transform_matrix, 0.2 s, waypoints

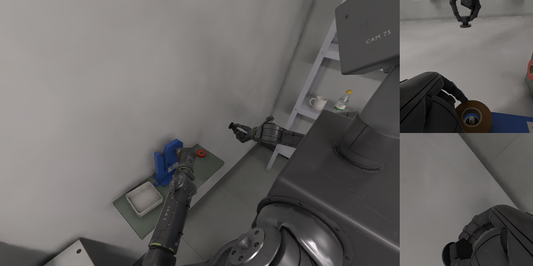R 424 -348 197, 100 0 0, 0 -34 -94, 23, tips 12 21 104, 19 57 105, 5 58 105, -9 36 47, -18 35 43. L 507 -79 141, 81 -29 -51, -1 86 -50, 31, tips 12 -9 104, 13 -70 105, 5 -37 55, -8 -34 50, -18 -33 45. Base. Camera 115 325 715, 48 -62 -62, -75 -66 7
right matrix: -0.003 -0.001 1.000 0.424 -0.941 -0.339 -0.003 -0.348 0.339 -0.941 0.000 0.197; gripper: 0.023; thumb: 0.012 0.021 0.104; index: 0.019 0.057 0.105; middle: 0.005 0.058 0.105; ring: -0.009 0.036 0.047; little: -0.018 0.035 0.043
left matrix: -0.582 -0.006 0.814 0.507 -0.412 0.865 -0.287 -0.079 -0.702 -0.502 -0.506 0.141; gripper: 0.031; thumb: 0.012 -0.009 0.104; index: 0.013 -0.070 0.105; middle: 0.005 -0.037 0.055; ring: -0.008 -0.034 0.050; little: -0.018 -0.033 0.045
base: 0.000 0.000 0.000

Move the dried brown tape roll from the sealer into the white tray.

right matrix: -0.001 -0.001 1.000 0.424 -0.938 -0.348 -0.002 -0.347 0.348 -0.938 -0.001 0.197; gripper: 0.009; thumb: 0.014 0.039 0.099; index: 0.019 0.048 0.103; middle: 0.005 0.049 0.101; ring: -0.008 0.034 0.048; little: -0.018 0.034 0.044
left matrix: -0.661 -0.111 0.742 0.489 -0.460 0.842 -0.283 -0.060 -0.593 -0.529 -0.607 0.143; gripper: 0.017; thumb: 0.013 -0.023 0.103; index: 0.014 -0.057 0.104; middle: 0.005 -0.037 0.054; ring: -0.008 -0.034 0.049; little: -0.018 -0.033 0.044
